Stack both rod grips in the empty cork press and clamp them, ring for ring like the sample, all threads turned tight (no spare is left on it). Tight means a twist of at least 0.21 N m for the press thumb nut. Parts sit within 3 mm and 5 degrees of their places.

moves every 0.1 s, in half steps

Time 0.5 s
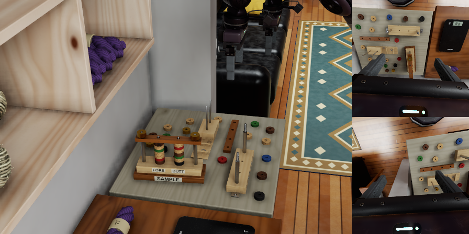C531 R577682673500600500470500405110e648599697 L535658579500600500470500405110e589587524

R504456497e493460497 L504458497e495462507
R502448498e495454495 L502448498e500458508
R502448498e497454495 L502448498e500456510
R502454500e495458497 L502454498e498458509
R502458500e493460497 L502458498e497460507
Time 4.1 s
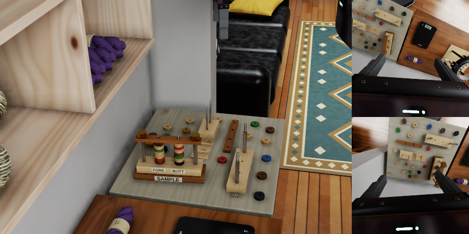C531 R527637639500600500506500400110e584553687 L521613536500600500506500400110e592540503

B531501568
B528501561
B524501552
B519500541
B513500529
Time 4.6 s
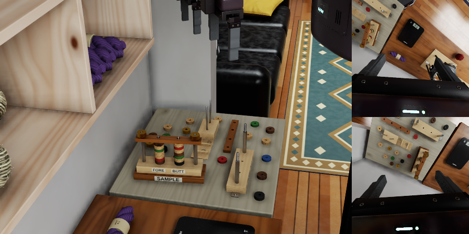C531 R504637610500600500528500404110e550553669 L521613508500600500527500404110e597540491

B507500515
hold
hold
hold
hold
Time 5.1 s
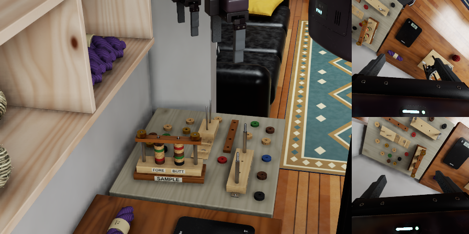C531 R503637607500600500530500405110e546553667 L522612505500600500530500405110e598540490

hold
hold
hold
hold
hold
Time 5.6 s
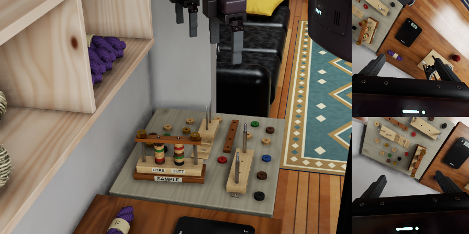C531 R502637606500600500530500405110e546553666 L521613505500600500530500405110e597540490

hold
R508512508496480500460
R510526513493460501460
R512530518492452503460
R514530519491450505500
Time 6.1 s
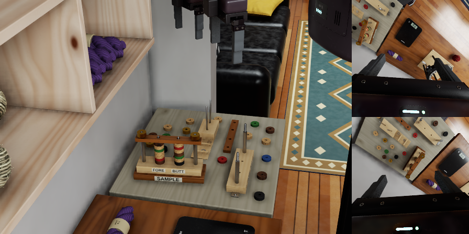C531 R504642609500600496552497415100e548555672 L522613505500600500530500405110e597540490

R518536523491440507460
R521542527490430509460
R519544526492432509460
R518542523493438510460
R517542522494436513500e514538539
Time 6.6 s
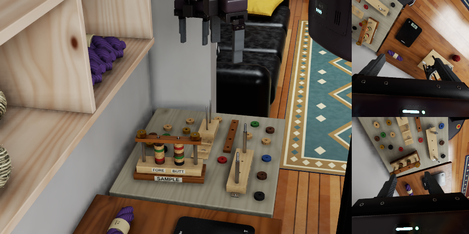C531 R508653615498599486591497460054e553563684 L522613505500600500530500405110e597540490

R518546525493432517500
R518552529494428519500
R520554530495426522500
R522554531499428523500
R518554529501434522500
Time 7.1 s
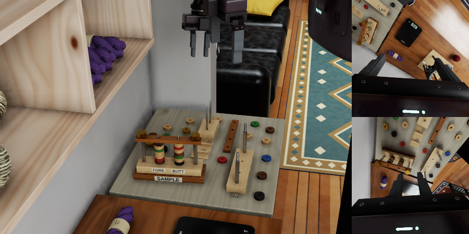C531 R512668623492597478596514525030e561579697 L522613505500600500530500405110e597541490

R515550526502444520500
R512544523503454519500
R513542521504456517500e534616521
R516558529507448518500e550636515
R520580539512438523500e561616504
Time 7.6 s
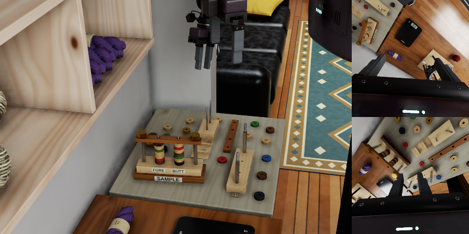C531 R515682629486596474569528567030e571609703 L522613505500600500530500405110e597541490

R523598549522440520500e547560503
R517602546527448518500e520526498
R513604545533460510500e497528492
R510602541535472504500e488548482
R506584533532482503500
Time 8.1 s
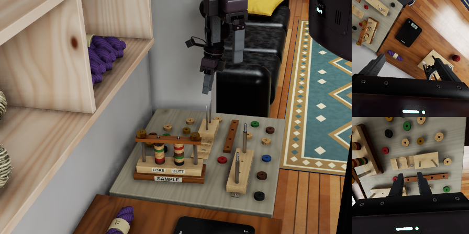C531 R519711642483598493530512595030e577623702 L522613505500600500530500405110e597540490

R505564524526488500500
R506536511515494500500
R506510502
hold
hold
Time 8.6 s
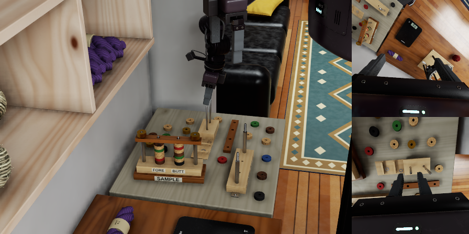C531 R519720646483598504525500597030e577630699 L522613505500600500530500405110e597540490

R503498499
hold
R500508500
R498532499
R498544499
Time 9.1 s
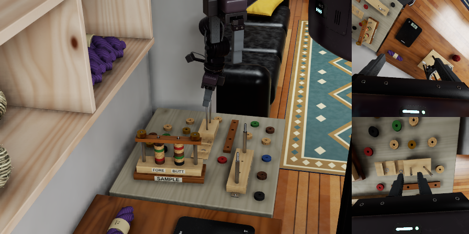C531 R518722646483598504525500597030e577632698 L522613505500600500530500405110e597540490

R501540498
R501528498
hold
hold
hold
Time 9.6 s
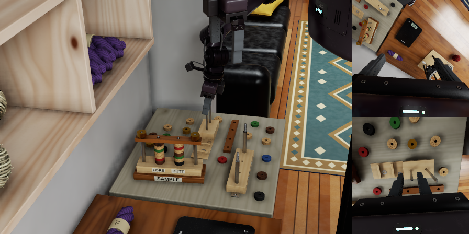C531 R518730646483598504525500597030e578635696 L522613505500600500530500405110e597540490

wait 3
R504498500
R505496498
hold
R503498499
hold
R503498499500502500470
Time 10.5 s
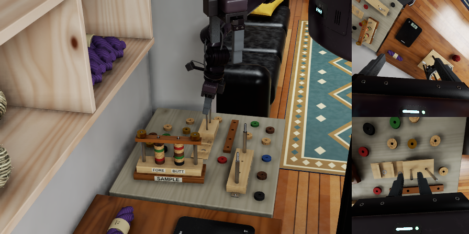C531 R518729645483598504525500597030e578635696 L522613505500600500530500405110e597540490

hold
hold
hold
hold
hold
